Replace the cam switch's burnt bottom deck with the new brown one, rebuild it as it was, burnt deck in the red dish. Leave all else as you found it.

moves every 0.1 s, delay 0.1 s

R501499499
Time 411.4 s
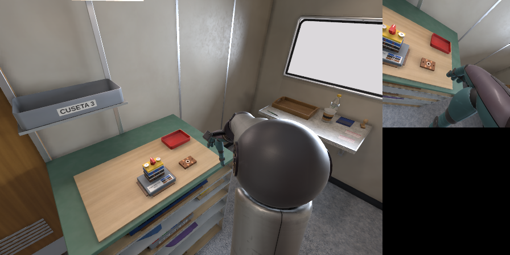C533 R523628394500600500466500594096t515488623i521606624m504606625r487607622l472604602e522540290

B502497502
B506489508
B512478517
R502501501 B519467526
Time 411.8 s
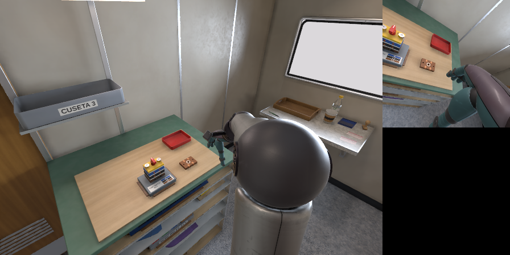C533 R523628394500600500466500594096t515488623i521606624m504606625r487607622l472604602e522540290

B525458533
B530451539
B533446544
B535443547
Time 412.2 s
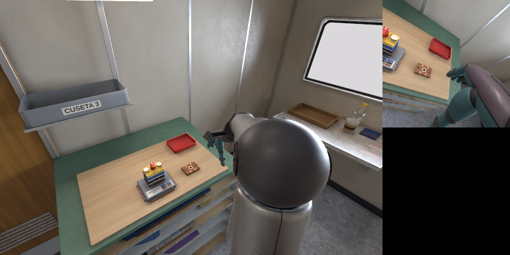C533 R523628394500600500466500594096t515488623i521606624m504606625r487607622l472604602e522540290

B536442547
B535444546
B533447543
B529452539
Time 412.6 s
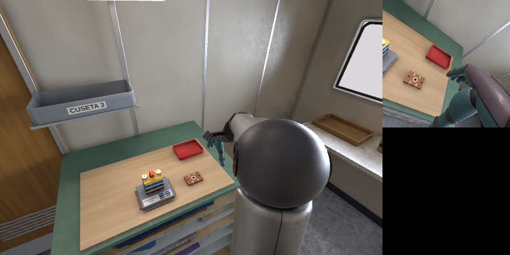C533 R523628394500600500466500594096t515488623i521606624m504606625r487607622l472604602e520540287

B525459533
B519468526
B513478517
B506489509
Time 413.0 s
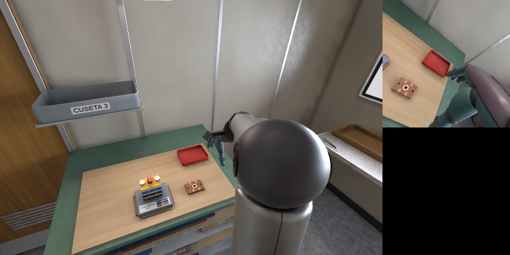C534 R523628393500600500466500594096t515488623i521606624m504606625r487607622l472604602e521540288

hold
hold
hold
hold
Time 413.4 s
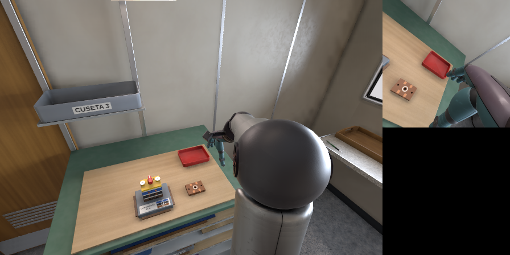C533 R523628393500600500466500594096t515488623i521606624m504606625r487607622l472604602e522540290

hold
hold
hold
hold
Ri499500500m500490500r500497501
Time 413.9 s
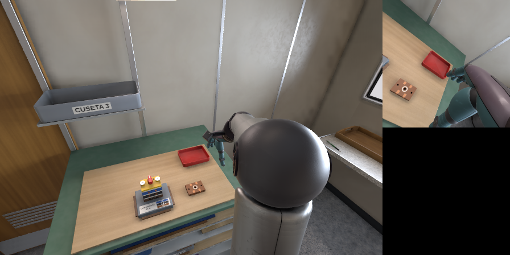C533 R523628394500600500466500594096t515488623i521606624m504606625r487607622l472604602e522540290

Ri497500500m500466493r500476499l501488505
Ri495500500m501445471r501442481l505457504
Ri495500500m502450457r502439455l507437481
Rm502472461r502461450l505449457
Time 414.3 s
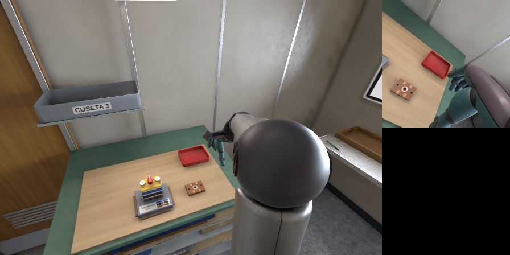C533 R523628394500600500466500594080t515488623i517605624m505560609r487564614l475576609e522540290

Rm501491479r502488466l503476457
Rm501498492
Rm500499494l500501491
Rr500500498l500501497
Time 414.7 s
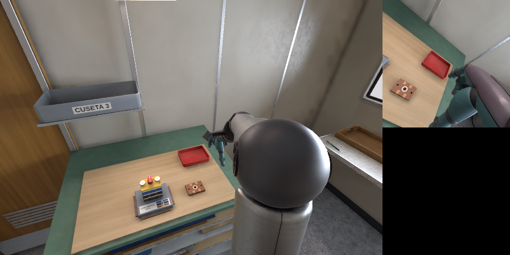C533 R523628394500600500466500594072t515488623i515605624m506544578r490540570l479538563e522540290

Rm500500497r500501496l500501497
hold
Rr500500498
Rr500500499
hold
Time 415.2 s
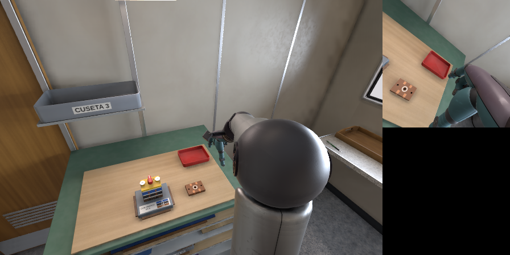C533 R523628394500600500466500594072t515488623i515605624m506543574r490540566l478539560e522540290

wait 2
R488497497500492500500t500509502i500485502
R474494495500483500500t500512502i500483502
R459491494500473500500t500512501i500485501
R450490492500468500500t500511500i500489500
R445489492500464500500t500509500i500489500
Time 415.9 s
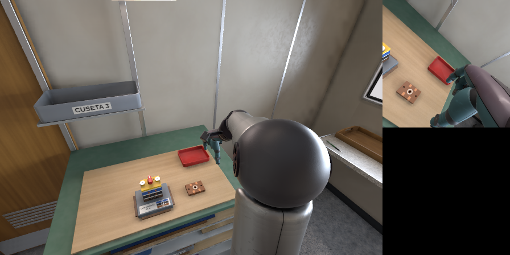C533 R516627393500600500452500588053t515499625i515589626m506543574r490540566l478539560e522540290

R443489491500463501500t500510500i500489500
R443489491500462501500t500510500i500489500
R443489491500463501500t500509500
R443488491500463501500t500509500i500494500
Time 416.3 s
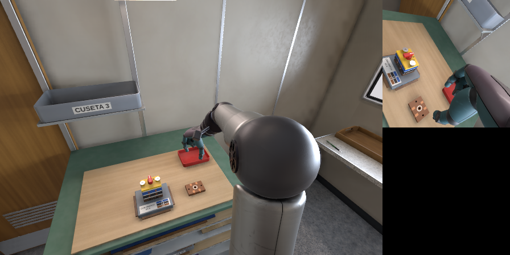C533 R497623390501600500420501560035t515510625i515576626m506543574r490540566l478539560e522541294

R443489491500463501500t500509500i500496500
R443489491500462501500t500499499
R444489491500463500500t501515497i502482496m500500499r500500499l501500499
R445489491500463500500t500505500i500499500m500501500r499500500l501500500
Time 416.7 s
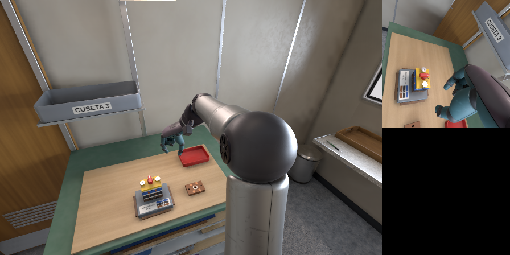C533 R477620388500600500402500520022t515520625i515570626m506543574r490540566l478539560e520544302

R447489492500465500500t501517497i502486496m500500499r500500499l500500499
R455491493500470501500t499498501i498509501m500500501r500500501l500500501
R465493494500477501500
R480495496500486501500i498510502
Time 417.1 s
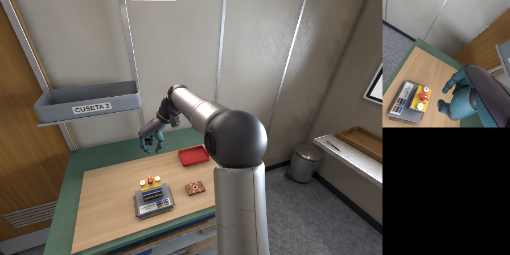C533 R459616385500600500402500478005t516531623i517559623m506544574r490540566l479539559e516550313

R491497497
hold
Rr500500499
hold
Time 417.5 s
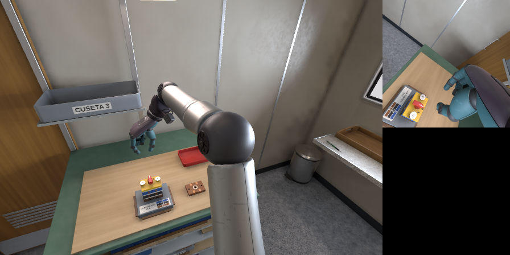C533 R453615384500600500406500466017t515525624i515569625m506544575r490540567l479539560e513552317

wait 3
R502499498
hold
hold
R501499499
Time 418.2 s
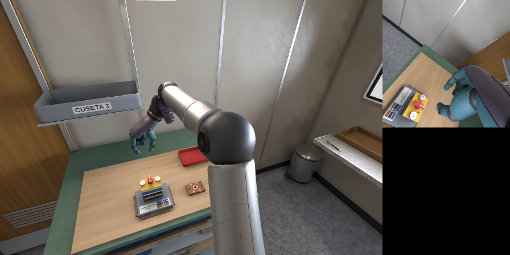C533 R454615384500600500406500466017t515524624i515569625m506544575r490540566l479539560e514552317

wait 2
R501501499
R501506499e497508501
R501514499e497516501
R501522499e497524501
R501529499e499527501
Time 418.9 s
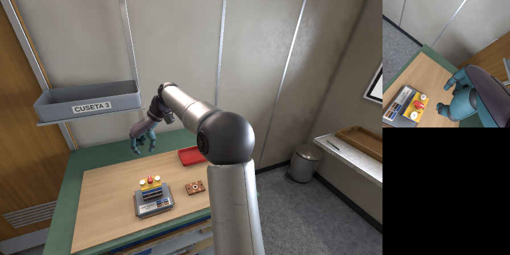C533 R454615384500600500406500466017t515524624i515569625m506544575r490540566l479539560e513552317

R501531499e499528502
R501530499e499528502
R501528499e499528502
R501527499e500528501
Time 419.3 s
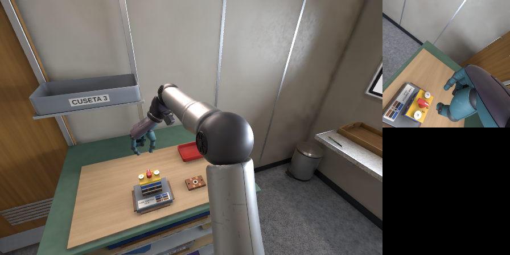C533 R454617384500600500406500466017t515524624i515569625m506544575r490540566l479539560e513552317

R501527499e500528501
R501526499e500528501
R501526499e499528501
R501525499e499528501
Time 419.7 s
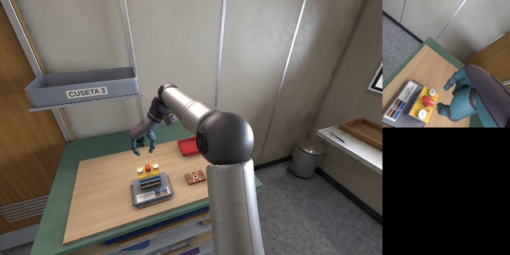C533 R454617384500600500406500466017t515524624i515569625m506544575r490540566l479539560e513552317

R501523499e499528501
R501518499e500526500
R501511499
hold
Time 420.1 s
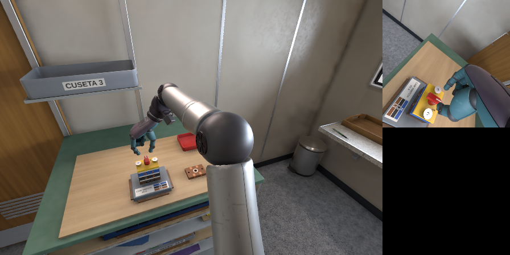C533 R454616384500600500406500466017t515524624i515569625m506544575r490540566l479539560e513552316

hold
hold
hold
hold
R502508500500500499500
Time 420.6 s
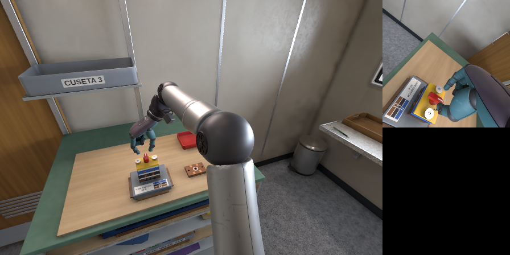C533 R454615384500600500406500466017t515524624i515569625m506544575r490540566l479539560e513552316

R502515500
R502520500
R501518500
hold
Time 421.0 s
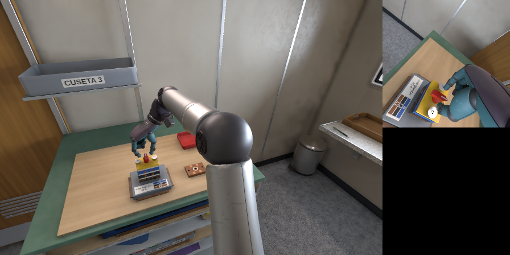C533 R454620384501600500406501466017t515524624i515569625m506544575r490540566l479539560e513552317

R501505499
R501501499
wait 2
Rt500505500i500495500
hold
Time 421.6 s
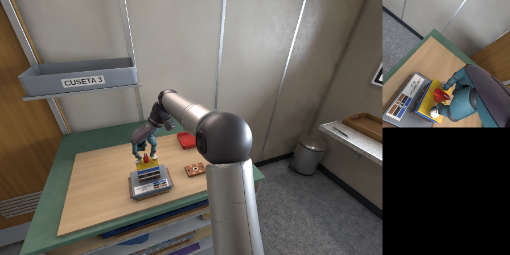C533 R454622384501600500406501466017t515524624i515569625m506544575r490540566l479539560e513553318

Rt500505500i500495500
Rt500505500i500495500
Rt500504500i500495500
Rt500504500i501495500
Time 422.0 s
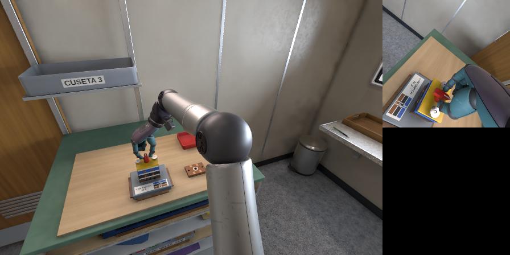C533 R454622384501600500406501466009t515530624i515564626m506543575r490540566l479539560e513553318

Rt500505500i501494500
Rt500505500i500499500
Rt501507497i501492497m500500499l500500499
Rt501507497i501492497m500500498r500500499l500500498
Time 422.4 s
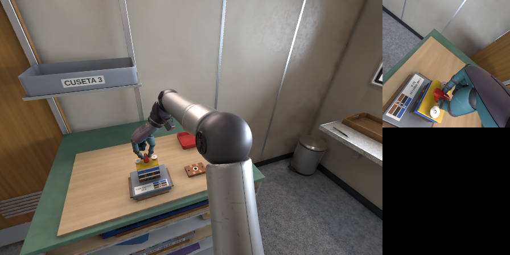C533 R454622384500600500406501466003t515534625i516560626m506544575r490540566l479539560e513553318

Rt501509497i502489497r500500498
Rt501510497m500500498
Rt501512497i502489497m500500498r500501498l500500499
Rt501513496i502488496
hold
Rt501515495i502486495m500500499r500500499l501501499
Rt501516495i502485494
Rt502517495i503484494m500500499
R501499499t502518494i503483493m500500499r500500499l500500499
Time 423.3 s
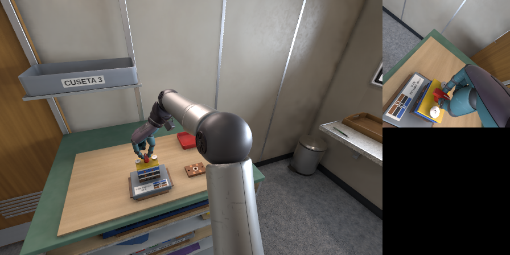C533 R454622384500600500406500466001t515535624i516558625m507544570r490541562l479540557e513553318

R501498499t502519493i503482493
R501497499t502520492i503480492m500500499
R501496499
R501495499t503522492i504478491
R501494499
R501493499t503524490i505476489m500500499r500500499l500500499
R501491499
R501490499t503526489i505474488
R502489499500500500500
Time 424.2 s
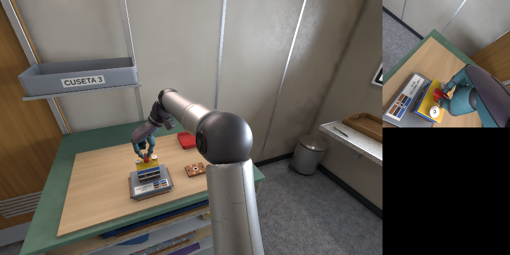C533 R454621384501600500406500466000t515536624i516558626m507544569r490541561l478540555e513553317

R501494500t503528488i505473487m500500499
R501494500t504529487i506472486
R501493499i506471485r500501499
R501493499t504530485i506470484
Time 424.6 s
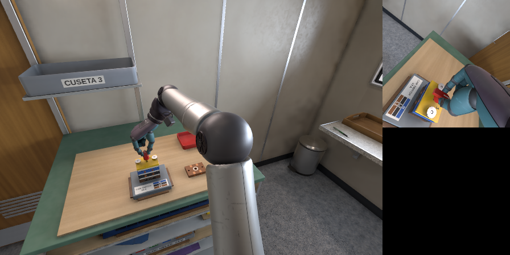C533 R454618384501600500406500466000t515536624i516557626m507544568r490541561l478540555e513553317

R501495499t504531485i506469484l501500499
Rt505532484i507468483m500500499
Rt505533484i507467482
Rt505534483i507466481
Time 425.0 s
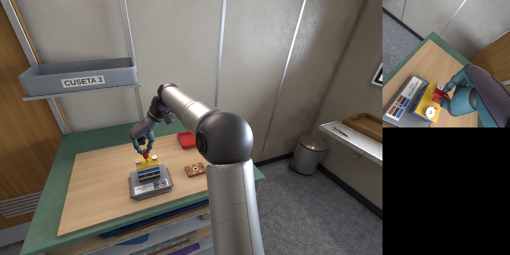C533 R454616384501600500406501466000t515536624i516557626m507544568r490542560l479540555e513552317

hold
R501499500t505536481i508465479m500500499r499500499l500501499
R501496502500505500500i508464479
R502493506500512500500t505535482m500500497r500501498l500501498
R502493511500521500500t504530486i506470484r500501498
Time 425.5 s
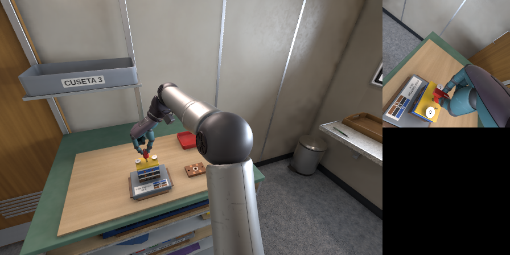C533 R454616385501600500406501467000t515536624i516557625m507544567r490542559l479541554e513552317

R503495515500528500500t504525489i505474487m500500497r500501498l500501498
R503498518500533500500t503522491i504477490m500501498r500501498
R503499520500536500500t503520492i504479491
R504500520501537500500t503518493i503481492l500500499
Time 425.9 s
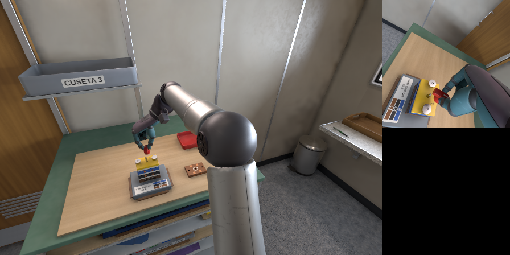C533 R454614389501600499400501496000t515536624i517557626m507545563r490543557l478542552e513550313

R504499520501537500500t503517494i503482493
R503499519501536500500t502517494i503483493
R503499520501536500500t502516495i501483493
R503500520501536500500i501484494
